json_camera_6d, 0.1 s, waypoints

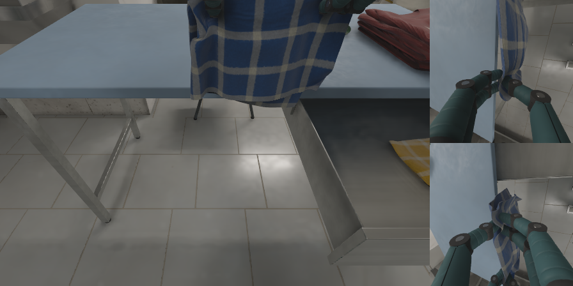R 149 -175 255, -4 35 93, 0 93 -35, 0, tips 0 -10 144, 12 4 146, -12 3 147. L -2 -174 256, 3 36 93, 1 93 -36, 0, tips 0 8 145, 12 -5 147, -12 -5 147. Base. Head 0 46. Camera 1047, 0 -70 -72
{"right": {"position": [0.149, -0.175, 0.255], "rotation": [0.999, 0.011, 0.038, 0.003, 0.935, -0.355], "gripper": 0.000, "thumb": [0.000, -0.010, 0.144], "index": [0.012, 0.004, 0.146], "middle": [-0.012, 0.003, 0.147]}, "left": {"position": [-0.002, -0.174, 0.256], "rotation": [1.000, -0.020, -0.024, 0.010, 0.932, -0.361], "gripper": 0.000, "thumb": [0.000, 0.008, 0.145], "index": [0.012, -0.005, 0.147], "middle": [-0.012, -0.005, 0.147]}, "base": [0.000, 0.000, 0.000], "head": [-0.001, 0.799]}

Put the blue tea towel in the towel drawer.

{"right": {"position": [0.150, -0.174, 0.255], "rotation": [0.999, 0.018, 0.037, -0.004, 0.936, -0.351], "gripper": 0.000, "thumb": [0.000, 0.013, 0.132], "index": [0.012, -0.013, 0.137], "middle": [-0.012, -0.019, 0.136]}, "left": {"position": [-0.001, -0.175, 0.255], "rotation": [1.000, -0.014, -0.023, 0.005, 0.932, -0.361], "gripper": 0.000, "thumb": [0.000, -0.017, 0.131], "index": [0.012, 0.016, 0.136], "middle": [-0.012, 0.014, 0.136]}, "base": [0.000, -0.049, 0.000], "head": [-0.002, 0.796]}
